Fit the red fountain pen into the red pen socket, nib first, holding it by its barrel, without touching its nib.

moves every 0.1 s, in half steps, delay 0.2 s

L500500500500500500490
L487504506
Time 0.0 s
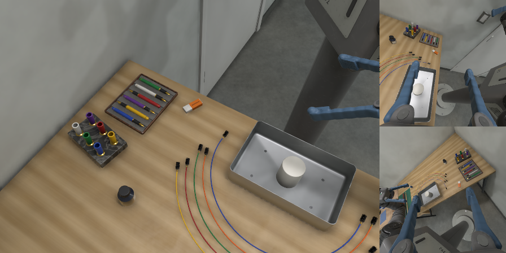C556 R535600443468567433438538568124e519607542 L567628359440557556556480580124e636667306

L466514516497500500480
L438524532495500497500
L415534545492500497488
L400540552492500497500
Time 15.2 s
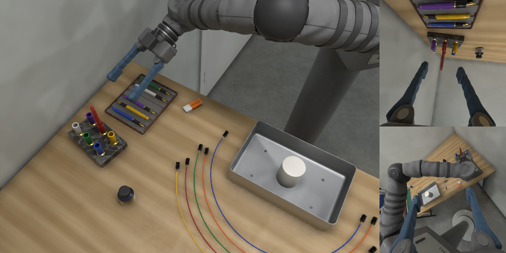C556 R535600443468567433438538568124e519607542 L453669395434547442566499425080e541596377

hold
L500500500500500500500
hold
hold
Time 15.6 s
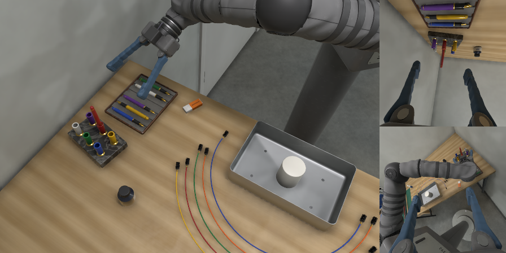C556 R535600443468567433438538568124e519607542 L455667397435547441567499425120e541594378

hold
hold
hold
hold
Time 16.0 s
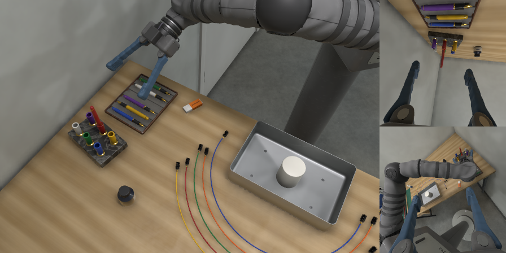C556 R535600443468567433438538568124e519607542 L455668397434547441567499425124e541594378

hold
hold
hold
hold
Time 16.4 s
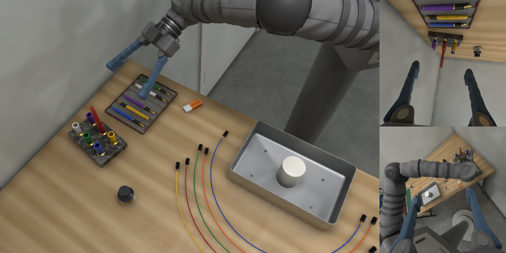C556 R535600443468567433438538568124e519607542 L455668397434547441567499425124e541594378

hold
hold
hold
hold
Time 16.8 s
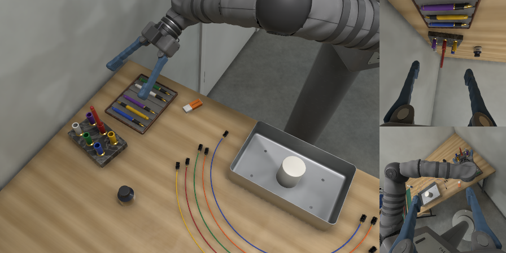C556 R535600443468567433438538568124e519607542 L455668397434547441567499425124e541594378

done
